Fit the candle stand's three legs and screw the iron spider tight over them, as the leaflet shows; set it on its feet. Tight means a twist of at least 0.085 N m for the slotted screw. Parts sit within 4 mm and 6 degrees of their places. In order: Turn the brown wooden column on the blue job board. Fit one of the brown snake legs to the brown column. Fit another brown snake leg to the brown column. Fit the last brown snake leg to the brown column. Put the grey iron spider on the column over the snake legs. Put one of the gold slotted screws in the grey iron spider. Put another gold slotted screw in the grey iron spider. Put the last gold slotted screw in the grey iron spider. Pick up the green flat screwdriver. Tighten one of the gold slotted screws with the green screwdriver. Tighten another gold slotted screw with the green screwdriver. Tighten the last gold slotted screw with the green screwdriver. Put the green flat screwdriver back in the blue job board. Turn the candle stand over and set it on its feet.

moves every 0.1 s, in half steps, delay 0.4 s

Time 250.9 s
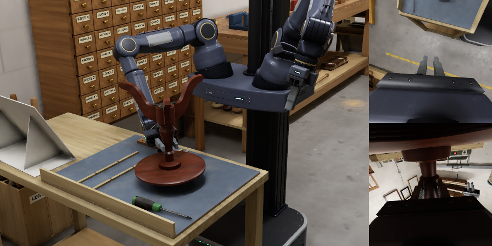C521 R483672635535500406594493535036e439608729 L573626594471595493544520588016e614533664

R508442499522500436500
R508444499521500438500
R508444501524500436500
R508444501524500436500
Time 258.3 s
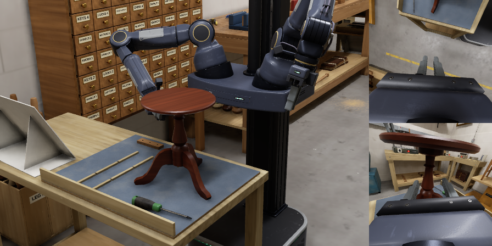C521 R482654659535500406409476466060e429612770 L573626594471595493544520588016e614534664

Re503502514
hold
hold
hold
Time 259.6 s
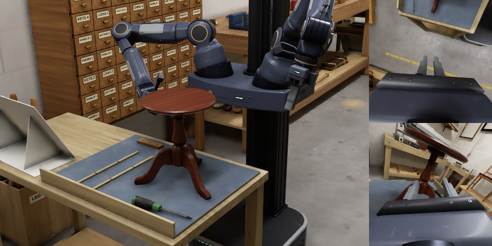C521 R477654672535501406418452469060e430605783 L573626594471595493544520588016e614533664

done
